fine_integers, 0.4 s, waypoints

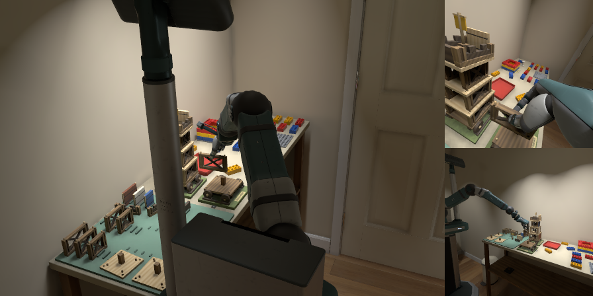R 626 496 184, -6 45 -89, 99 13 0, 1, tips 16 35 124, 16 57 125, 7 45 63. Base. Camera -632 -275 931, 78 45 -44, 49 -87 -3
62646,49646,18405,-18155,-20673,-4413,80,1573,3535,12422,1587,5746,12524,663,4485,6269,0,0,0

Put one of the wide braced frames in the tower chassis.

70110,47831,14284,-18969,-20048,-4779,0,1630,4476,12128,1790,4819,12177,660,4483,6252,16,0,4
